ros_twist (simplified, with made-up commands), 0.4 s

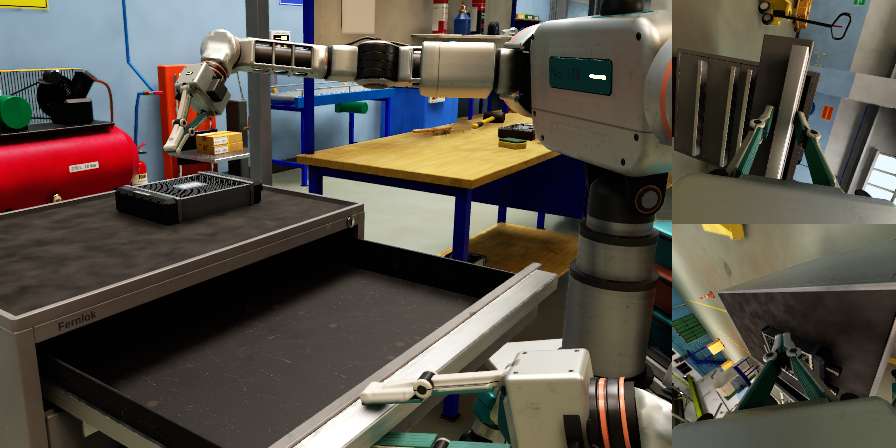R 872 -211 1003, 40 63 -67, -52 -45 -73, 0. L 637 590 871, 80 -54 -26, 18 -19 96, 37. Camera 776 1101 1205, -16 -95 -27, -99 17 1

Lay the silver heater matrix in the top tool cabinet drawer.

right_twist: {linear: {x: 0.001, y: 0.001, z: -0.001}, angular: {x: 0.00, y: 0.00, z: 0.00}}
right_gripper: {position: 0.000}
left_twist: {linear: {x: -0.008, y: 0.009, z: 0.002}, angular: {x: 0.01, y: 0.00, z: 0.00}}
left_gripper: {position: 0.060}
